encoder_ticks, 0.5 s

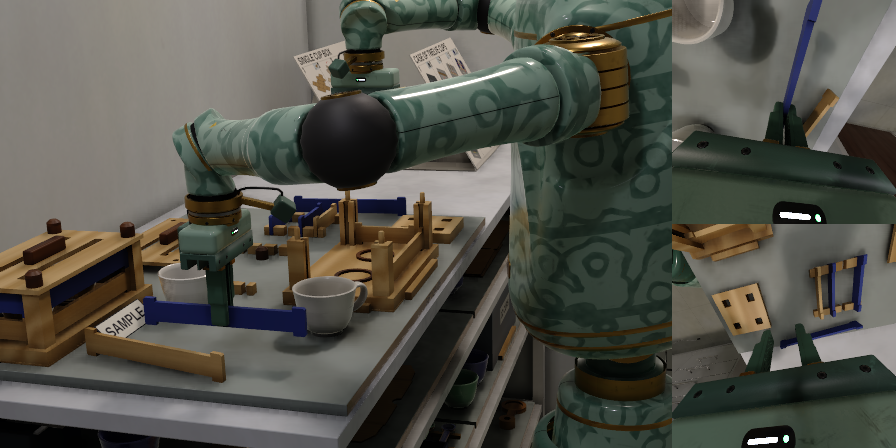R joints 128 75 -113 124 -116 109 -68, 396 -343 180, 0 1 -100, 98 -17 0, 32. L joints 96 49 -96 100 116 -97 72, 506 249 74, 1 -1 -100, 16 99 0, 5. Torso joints 284. Base. Camera 165 1401 500, 16 -95 -26, -99 -15 -5
3506,2902,763,3457,724,3291,1276,32,3143,2602,952,3191,3365,939,2872,5,284,0,0,2048

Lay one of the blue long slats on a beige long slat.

3506,2902,763,3457,724,3291,1276,32,3262,2554,953,3301,3496,852,2863,0,284,0,0,2048
